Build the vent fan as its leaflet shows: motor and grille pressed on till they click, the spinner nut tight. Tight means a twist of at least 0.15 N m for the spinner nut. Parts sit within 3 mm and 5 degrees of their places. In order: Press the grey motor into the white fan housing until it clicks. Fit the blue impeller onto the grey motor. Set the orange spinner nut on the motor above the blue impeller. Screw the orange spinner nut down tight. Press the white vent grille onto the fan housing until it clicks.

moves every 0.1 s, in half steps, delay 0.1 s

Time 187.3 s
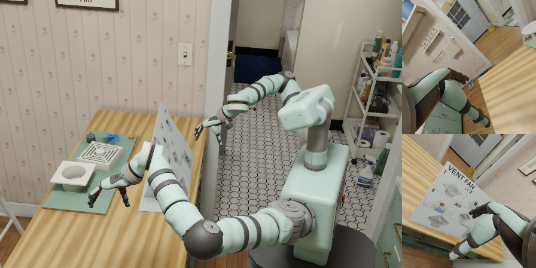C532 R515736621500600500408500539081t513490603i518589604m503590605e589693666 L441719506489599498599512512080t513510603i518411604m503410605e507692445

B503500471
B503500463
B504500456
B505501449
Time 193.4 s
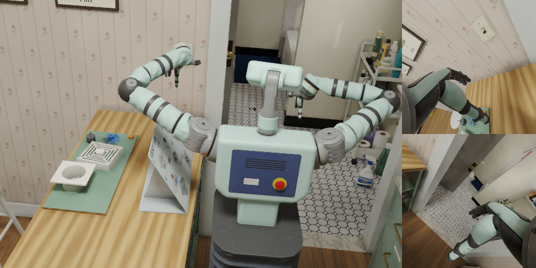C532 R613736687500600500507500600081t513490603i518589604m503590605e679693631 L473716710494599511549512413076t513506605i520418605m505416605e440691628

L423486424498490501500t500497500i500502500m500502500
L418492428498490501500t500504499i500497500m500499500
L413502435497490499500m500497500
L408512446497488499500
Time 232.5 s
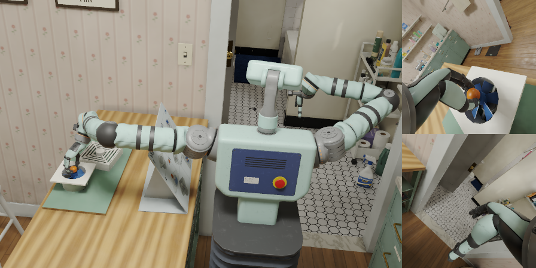C532 R613736689500600500507500600081t513490603i518589604m503590605e680693634 L381781628500600500551500586020t513477604i520444605m506444605e428713587

L503502498502516499500
L503502498502534499500
L502502499502562499500e508552430
L503502498500588500500e517578407
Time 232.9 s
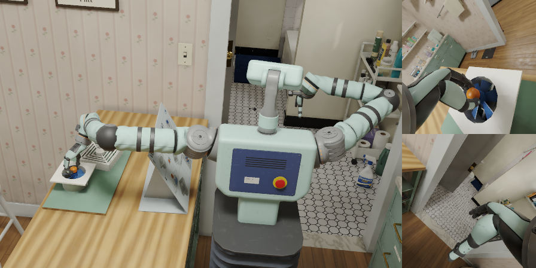C532 R613736689500600500507500600081t513490603i518589604m503590605e680693634 L381782628500600500562500579020t514477604i520444605m506444605e428715584

L503502498501598502500
L504502499503600501500e537578415
L506502498502600499500
L506502498500600500500
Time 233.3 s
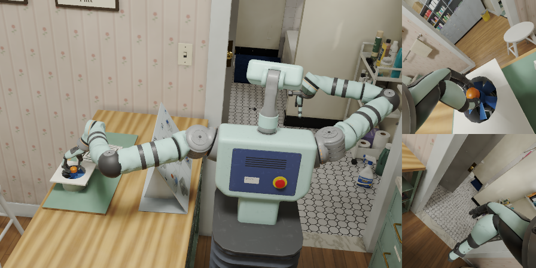C532 R613736689500600500507500600081t513490603i518589604m503590605e680693634 L381782628501600500598499519020t514476604i520444605m505444605e433731564

L506502498501600502500e538540448
L505502497503600501500e534552468
L505502497502600499500e520538487
L505502497502600499500
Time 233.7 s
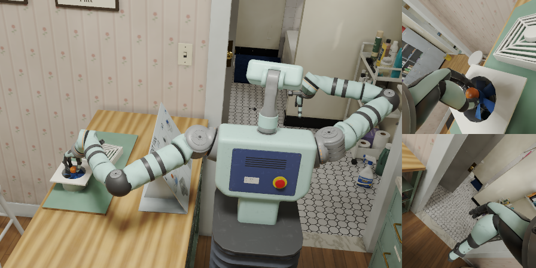C532 R613736689500600500507500600081t513490603i518589604m503590605e680693634 L381782628501600499584499446020t513475604i520443605m505443605e441740554

L504502495502600499500e494522523
L504500495502602499500
L505500497502602499500
L503500498500598500500
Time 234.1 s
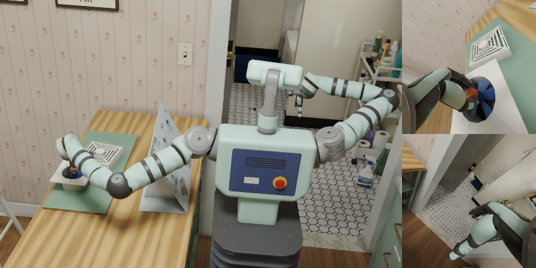C532 R613736689500600500507500600081t513490603i518589604m503590605e680693634 L381782628501600499523499403019t512475604i520444605m505442605e439744559

L503500498501582502500
L505500497500564500500
L504498495500536500500
L504500495500512500500
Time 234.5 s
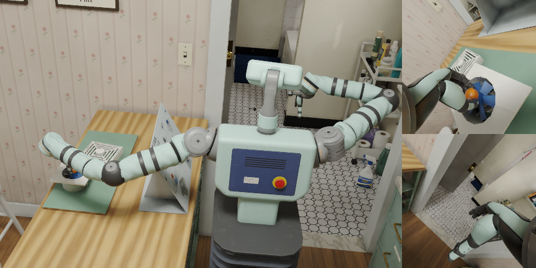C532 R613736690500600500507500600081t513490603i518589604m503590605e680693634 L381782628500600500459500409020t511476604i520445605m505443605e432741574

L504500495
Lt504488497i499505499
Lt503491498i500504499m500505499
L501498502500498500500t501497500i500501500m500502500
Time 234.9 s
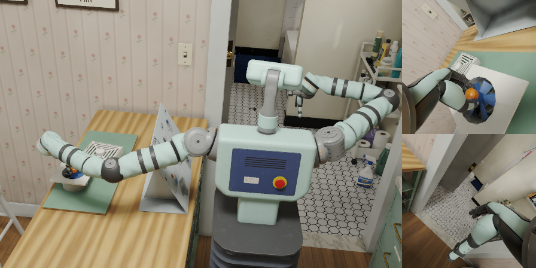C532 R613736689500600500507500600081t513490603i518589604m503590605e680693634 L381782628500600501457501410020t511476604i520445605m505443605e432741574

L499498506499494498500t500501500i500499500m500499500
L499494503500482500500t499501500m500498500
L501492502500464500500t499501500i500498500m500497500
L502492499500432500500t500501500i500498500m500497500
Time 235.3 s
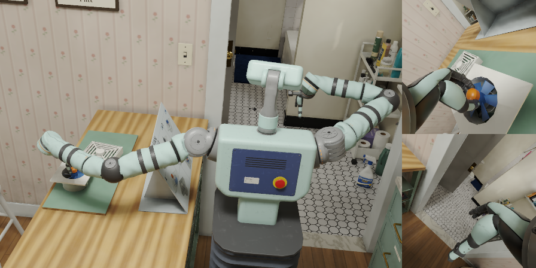C532 R613736689500600500507500600081t513490603i518589604m503590605e680693634 L381782629500600500463500407023t511479604i520444605m505443605e432741573

L502492496500404500500i500497500e536516421
L502492496501394502500t501500499
L503494498501392502500
L504496499501392502500e515478461
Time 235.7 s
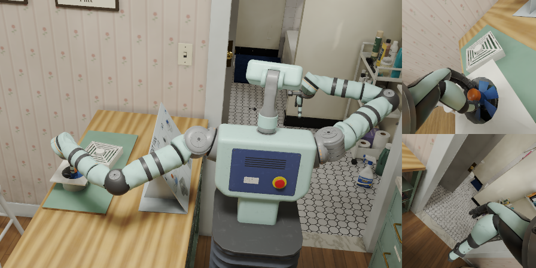C532 R613736689500600500507500600081t513490603i518589604m503590605e680693634 L381781629501600499528499404027t511481604i520441605m505440605e439742558

L503498501501392502500t501501500i500499500e506502491
L500498500501392502500
L500496500501392502500t501502501i500499500m500499500
L501496497498392501500i500499500
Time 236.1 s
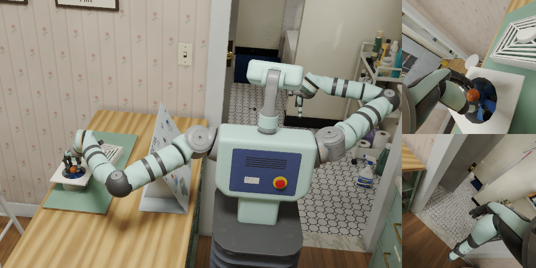C532 R613736689500600500507500600081t513490603i518589604m503590605e680693634 L381781629501600500590499456028t512481604i520440605m505440605e440740555

L501496497498390501500
L502494499498390501500
L502494499497392499500
L499494498496398501500
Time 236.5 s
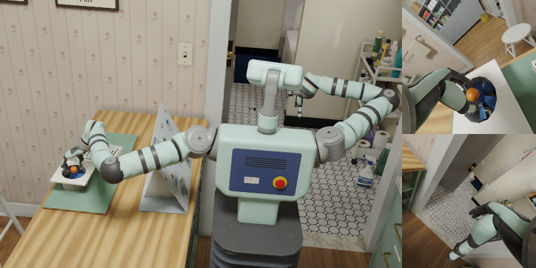C532 R613736689500600500507500600081t513490603i518589604m503590605e680693634 L381781629501600501593498537031t512483605i520439605m505439605e433734568

L499492498496410501500e477432588
L501490497498446501500e487448557
L501490494498482501500e496480522
hold
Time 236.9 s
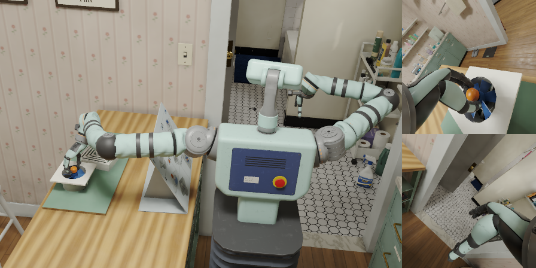C532 R613736690500600500507500600081t513490603i518589604m503590605e680692634 L381781629500600500554500584031t512483605i520439605m505439605e428722584

hold
L503496493500502500500t500497500i500503500m500502500
L505496489500504500500t500494500i500505500m500505500
L504496492500506500500
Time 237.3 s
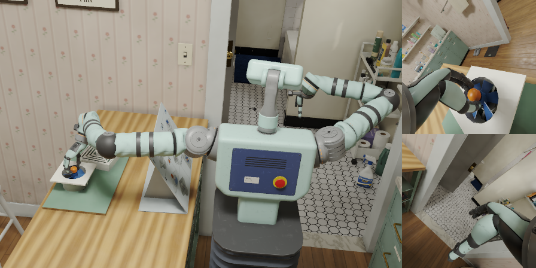C532 R613736689500600500507500600081t513490603i518589604m503590605e680692634 L381781628500600500553500585030t512482605i520440605m505439605e428722584

L502496496500506500500t500499500i500505500m500505500
L502498496500506500500i500504500m500505500
L502498496501510502500t500495499i500501500m500501500
L502500496500520500500t501489498i499503499m500501499
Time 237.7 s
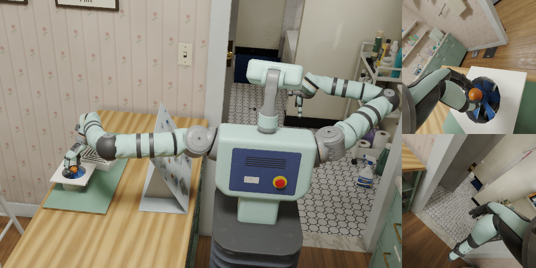C532 R613736690500600500507500600081t513490603i518589604m503590605e680692634 L381781628500600500557500582023t513481605i520444606m505445605e428723582

L501502497500536500500t501484496i499505498m500503498
L501504497500568500500i499506498
L502502496502594499500t501485496i499508498m500504499
L502502496502606499500t501487497
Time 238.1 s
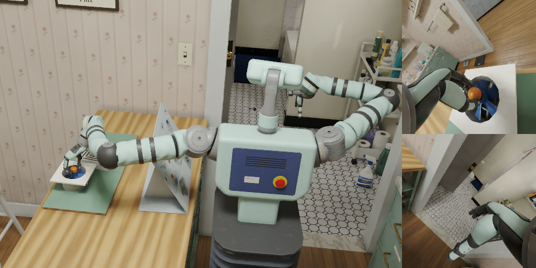C532 R613736690500600500507500600081t513490603i518589604m503590605e680692634 L381781628500600500580500560019t513477604i520444605m505447604e430729573

L501502497501610502500i499510498
L502502499501610502500t500489497
L503502498500610500500
L503502498502608499500
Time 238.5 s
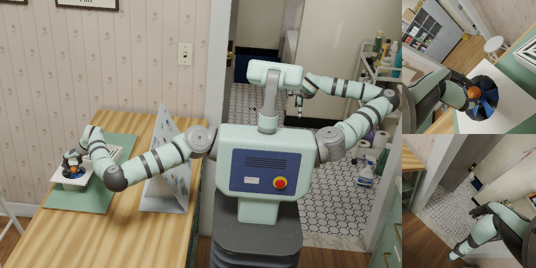C532 R613736689500600500507500600081t513490603i518589604m503590605e680693634 L381781627501600499598499482019t513475604i521442606m505446605e438738557

L503502498503608501500m500506498
L505502497503608501500e501524509
L505500497502608499500
L506502498502604499500
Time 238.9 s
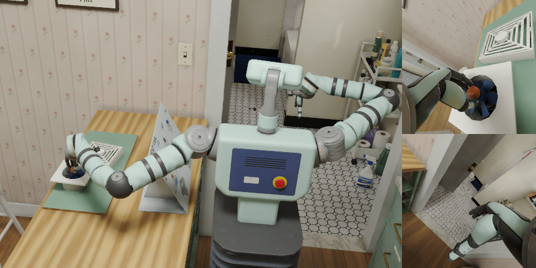C532 R613736689500600500507500600081t513490603i518589604m503590605e680693634 L381782627500600499554500416018t512474604i521442606m505445605e441741554

L504502499500592500500t503491498i498512497
L503502498500556500500
hold
hold
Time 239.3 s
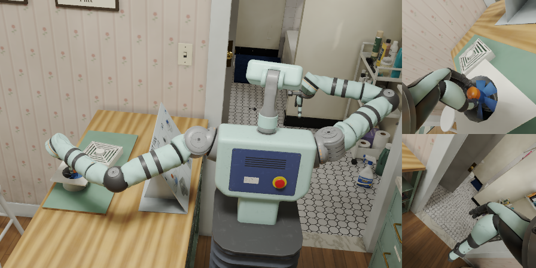C532 R613736690500600500507500600081t513490603i518589604m503590605e680693634 L381782628499600501493500400019t511476604i521443606m505445604e436742564

hold
Lt505489497i498510497
hold
Lt504492498i499507498m500504499
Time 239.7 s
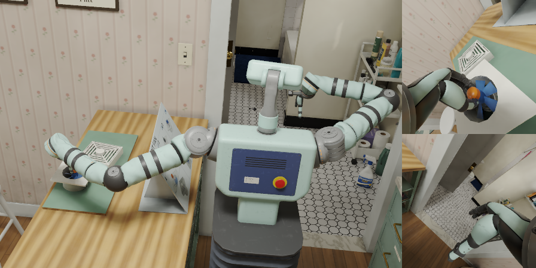C532 R613736689500600500507500600081t513490603i518589604m503590605e680693634 L381781628499600501492500400019t511476604i521444606m505446604e436742564

L504502499t501497500i500503500m500501500
L504500502499494498500t500501500i500499500m500499500
L503496501499480498500t500501500i500499500
L504494499500464500500t500501500i500498500m500498500
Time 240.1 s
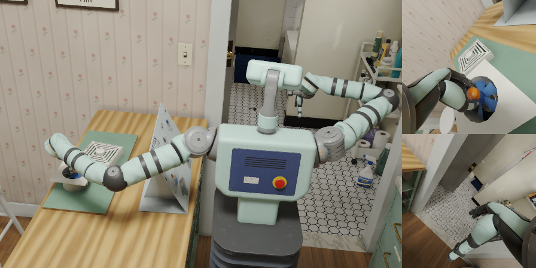C532 R613736689500600500507500600081t513490603i518589604m503590605e680693634 L381782628500600500497500400022t510478604i521443606m505445605e437742563

L504492499500432500500t501502500i500497500m500498500
L503492498500404500500t501504500i500496500m500496500e522480447
L503494498501394502500e521492459
L503496501501392502500t500502500e508502487
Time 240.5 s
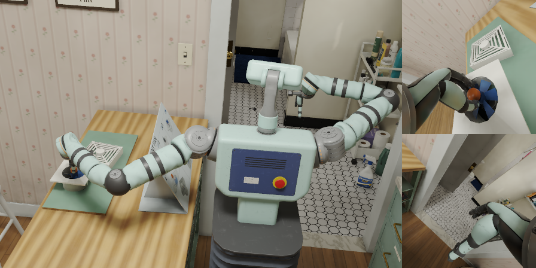C532 R613736689500600500507500600081t513490603i518589604m503590605e680693634 L381781628501600499542499409026t511480604i521440606m505442605e440740555

L503496501503392501500t500501500
L500496500501392502500t501500500
L500498500500390500500
L500496500498390501500i499501499m501499500
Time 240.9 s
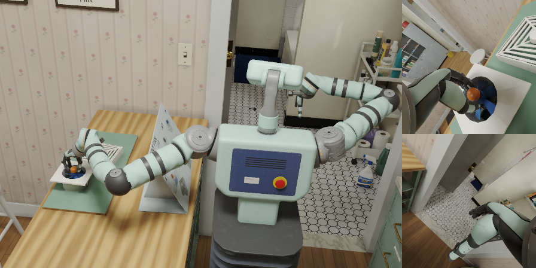C532 R613736689500600500507500600081t513490603i518589604m503590605e680693634 L381781628501600500598499480030t511482604i521438606m505440605e437737558

L502494499498390501500t501501500
L502494499498392501500
L500494500497392499500e466430597
L499492498497400499500
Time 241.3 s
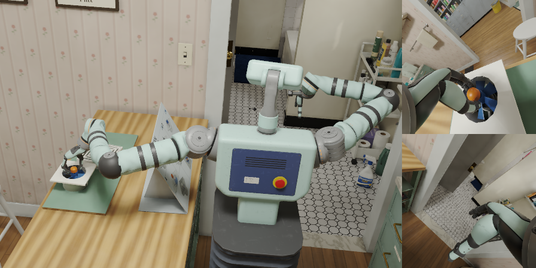C532 R613736690500600500507500600081t513490603i518589604m503590605e680693634 L381781629501600501586499550031t512482604i520439605m506439605e431731571

L501490497497438502500
L502490496498478501500
hold
hold
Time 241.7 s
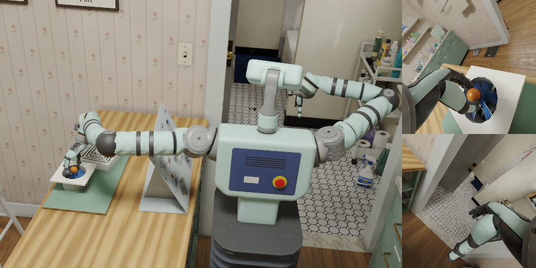C532 R613736690500600500507500600081t513490603i518589604m503590605e680693634 L381781629500600500553500585031t512483604i520439605m506439605e428720584

L502496499500504500500t500497500i500501500m500502500
Lt500495500i500504500m500504500
L502498499498506501500m500504500
L503496498498506501500t500496500m500504500
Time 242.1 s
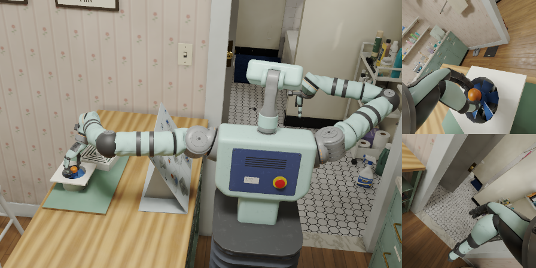C532 R613736690500600500507500600081t513490603i518589604m503590605e680693634 L381781629500600500555500584026t512480604i520441605m506441605e428720584

L502496496500506500500t500499500i500503500m500504500
L502498496502510499500t500501500i500504500m499500500
L503500498500520500500m500499500
L502502499500536500500t500496499i500499500m500502499
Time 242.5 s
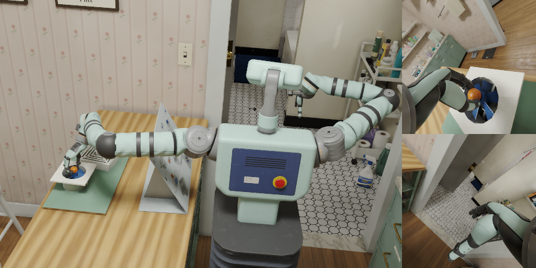C532 R613736690500600500507500600081t513490603i518589604m503590605e680693634 L381781628500600500559500581023t513479605i520444605m506444605e428721582

L502502499502568499500t501490498i500502499m500505499
L503502498502594499500t501486496i499505498m500507498
L502500496501606502500t501487497i499507498
L501498497501608502500
